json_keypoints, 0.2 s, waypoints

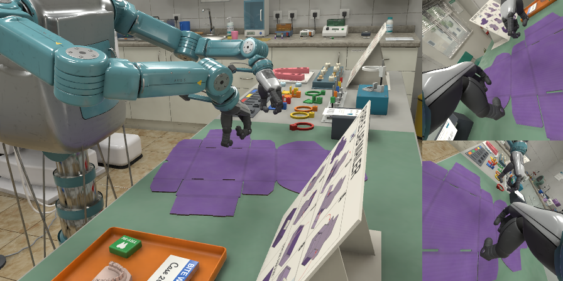R 534 -48 931, 0 1 -100, 37 93 1, 24, tips 17 20 106, 17 74 107, 6 44 74. L 588 185 941, 9 -11 -99, -61 78 -14, 24, tips 16 -20 106, 17 -74 107, 6 -44 74. Base. Camera 758 -1000 1300, -28 90 -34, 96 28 -5
{"right": {"points": [533.7, -48.8, 1051.3, 525.7, -68.4, 931.2, 542.0, -27.5, 931.4], "thumb": [16.8, 19.7, 106.2], "index": [16.5, 73.8, 107.2], "middle": [6.2, 43.7, 74.3]}, "left": {"points": [577.2, 198.4, 1060.2, 574.7, 202.1, 938.3, 601.5, 168.1, 944.6], "thumb": [16.2, -20.1, 106.3], "index": [16.5, -73.9, 107.2], "middle": [6.2, -43.6, 74.3]}, "base": [0.0, 0.0, 0.000]}

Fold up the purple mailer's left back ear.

{"right": {"points": [534.0, -48.3, 1051.1, 526.1, -68.1, 931.0, 542.5, -27.0, 931.3], "thumb": [16.7, 19.6, 106.2], "index": [16.6, 74.0, 107.3], "middle": [6.2, 43.7, 75.0]}, "left": {"points": [577.9, 198.8, 1059.7, 575.2, 202.4, 937.8, 601.9, 168.6, 944.0], "thumb": [16.2, -20.0, 106.3], "index": [16.6, -74.0, 107.2], "middle": [6.3, -43.7, 75.0]}, "base": [-0.1, -20.9, 0.075]}
